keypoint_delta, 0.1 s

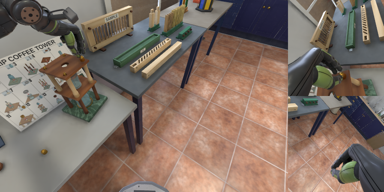R 491 209 410, 0 100 -1, 37 1 93, 0, tips 14 41 123, 17 52 126, 7 44 68, -10 41 61, -22 40 55. L -253 277 470, 1 100 7, -12 7 -99, 7, tips 15 -34 125, 24 -56 126, 6 -56 126, -10 -40 66, -22 -39 60. Base. Camera 1303, 0 75 66, 100 0 0

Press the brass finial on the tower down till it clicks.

R500500500t500504499i500497499m500500500r500500500l500500500 L500503500500499507498500493t500494500i500505500m500505500l500500500 B500500500
